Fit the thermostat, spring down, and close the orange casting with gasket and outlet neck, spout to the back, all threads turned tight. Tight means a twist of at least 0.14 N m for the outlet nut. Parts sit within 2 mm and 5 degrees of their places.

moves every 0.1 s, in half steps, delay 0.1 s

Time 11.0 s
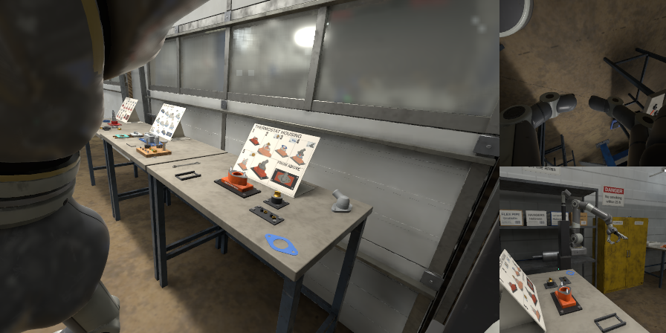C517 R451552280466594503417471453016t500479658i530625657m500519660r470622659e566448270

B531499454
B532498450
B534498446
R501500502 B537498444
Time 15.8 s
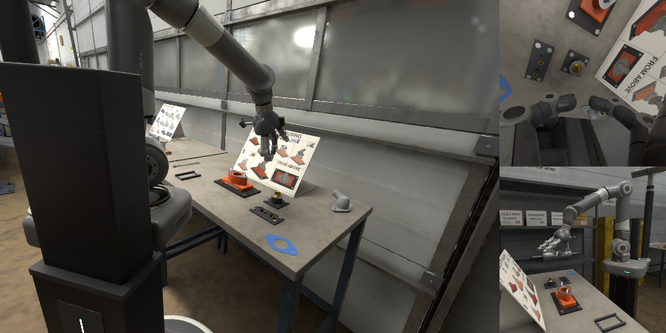C517 R527553458528594520534471589016t500479658i530625657m500519660r470622659e432448393

B508500488
B505500491
B503500494
hold
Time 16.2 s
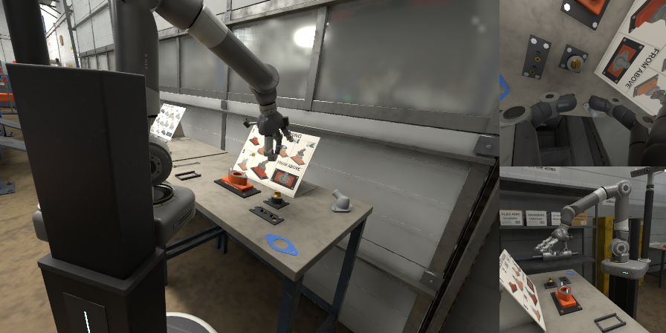C517 R530552458528594519537471588016t500479658i530625657m500519660r470622659e434448397

hold
hold
R512512508490502497500 B500500500
R524526518481502495500
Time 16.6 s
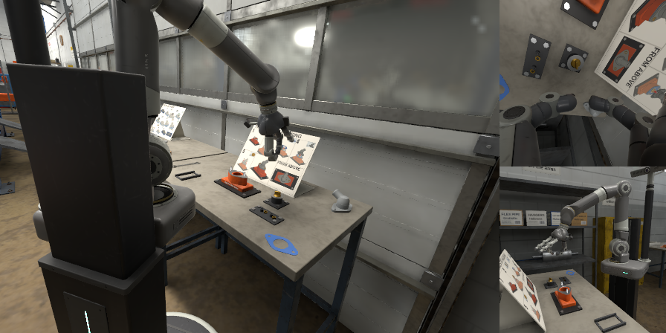C517 R531553458529594518537472588016t500479658i530625657m500519660r470622659e434448397

R528550523476502494500
R523568519476504492500
R517584515480502493500
R511590513484502493500
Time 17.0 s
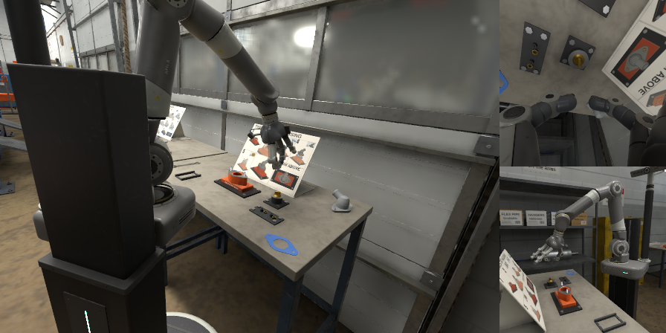C517 R536565462533594501538486591016t500479658i530625657m500519660r470622659e447449404

R507584506
R501570502497500497500
R497550499
R497532499
